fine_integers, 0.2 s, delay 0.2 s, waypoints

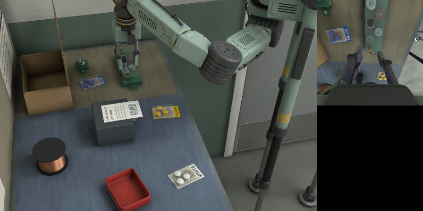R 647 208 97, 2 1 -100, -85 -53 -3, 40. Base. Camera 213 1277 895, 22 -72 -66, -96 -29 0
64681,20798,9717,-27240,15177,-215,4044,0,0,0

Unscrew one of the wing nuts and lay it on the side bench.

64774,21068,8938,-27505,15211,66,4045,-3,-1,-1
